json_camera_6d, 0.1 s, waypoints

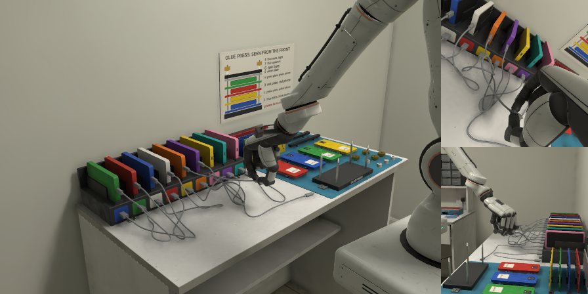R 112 104 1195, 0 94 34, -49 -30 82, 0, tips 24 53 154, 26 77 156, 9 64 89, -14 61 80, -31 59 72. Base. Camera 572, -2 -94 -34
{"arm": {"position": [0.112, 0.104, 1.195], "rotation": [-0.869, 0.172, -0.464, -0.495, -0.297, 0.817], "gripper": 0.000, "thumb": [0.024, 0.053, 0.154], "index": [0.026, 0.077, 0.156], "middle": [0.009, 0.064, 0.089], "ring": [-0.014, 0.061, 0.080], "little": [-0.031, 0.059, 0.072]}, "base": [0.000, 0.000, 0.000]}

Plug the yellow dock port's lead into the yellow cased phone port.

{"arm": {"position": [0.138, 0.113, 1.239], "rotation": [-0.573, 0.314, -0.757, -0.817, -0.153, 0.555], "gripper": 0.000, "thumb": [0.025, 0.061, 0.151], "index": [0.028, 0.069, 0.152], "middle": [0.009, 0.064, 0.089], "ring": [-0.014, 0.061, 0.079], "little": [-0.030, 0.059, 0.072]}, "base": [0.000, 0.000, 0.000]}
